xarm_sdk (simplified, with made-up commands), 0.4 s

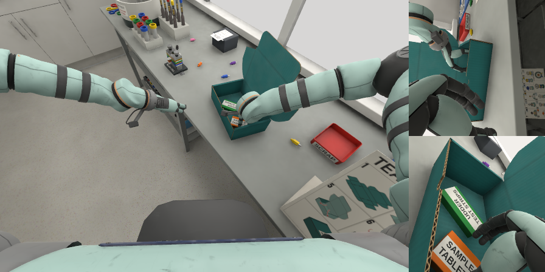R 500 -166 44, 0 0 -100, 95 -30 0, 56, tips 13 5 105, 18 74 106, 3 73 106. L 497 98 103, 51 -10 -86, 8 99 -7, 29, tips 12 -19 105, 18 -60 105, 3 -60 105. Base. Head -1 55. Camera 103 -2 569, 51 -1 -86, -3 -100 0
right.set_servo_cartesian([500.5, -166.1, 43.8, 180.0, 0.1, 72.3])
right.set_gripper_position(590)
right.move_thumb(12.6, 4.9, 104.5)
right.move_index(17.9, 73.5, 105.7)
right.move_middle(3.2, 73.3, 105.6)
left.set_servo_cartesian([497.5, 98.4, 103.5, -175.2, 30.8, 177.7])
left.set_gripper_position(306)
left.move_thumb(12.2, -18.5, 104.7)
left.move_index(18.0, -59.9, 105.3)
left.move_middle(3.3, -60.3, 104.9)
base.move(0.0, 0.0, 0.0)
head.move(-1.5, 54.8)

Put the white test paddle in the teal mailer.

right.set_servo_cartesian([491.1, -169.3, 131.1, 181.8, -0.1, 71.3])
right.set_gripper_position(588)
right.move_thumb(12.6, 5.0, 104.5)
right.move_index(17.9, 73.3, 105.7)
right.move_middle(3.1, 73.4, 105.6)
left.set_servo_cartesian([497.1, 98.5, 103.5, -175.3, 30.8, 177.7])
left.set_gripper_position(303)
left.move_thumb(11.9, -18.6, 104.7)
left.move_index(17.9, -60.1, 105.2)
left.move_middle(3.4, -60.0, 105.0)
